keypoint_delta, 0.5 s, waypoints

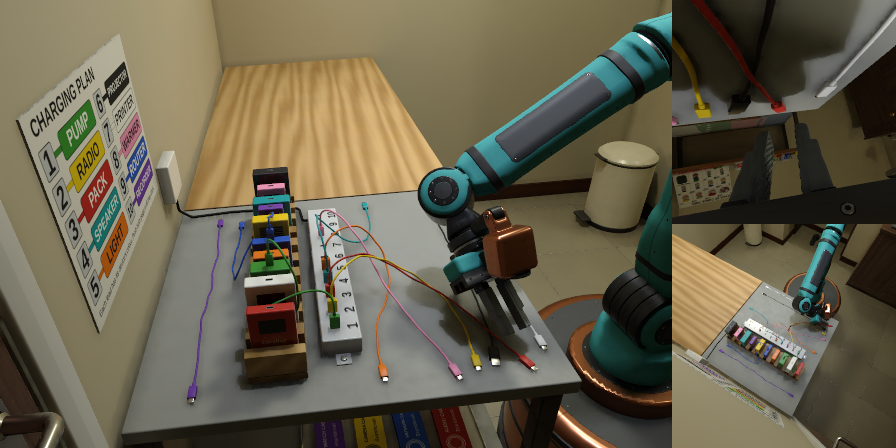R 245 551 583, 36 59 -72, 89 0 45, 21. Base. Camera 1399, -2 53 85, 100 4 0

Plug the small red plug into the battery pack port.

R505534469518499506514499512 B500500500
